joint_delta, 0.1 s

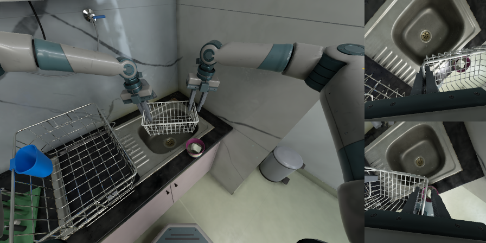R joints 99 26 -97 93 103 -77 60, 636 -59 1107, -1 18 -98, 8 -98 -18, 36. L joints 112 34 -124 98 115 -61 56, 613 172 1057, -6 -17 -98, 8 -98 16, 5. Torso joints 804. Base. Head 0 46. Camera 138 0 1530, 69 0 -72, 0 -100 0

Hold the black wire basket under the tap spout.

R467493488503467528510500 L499502501500502501498495 B500500500 E499500
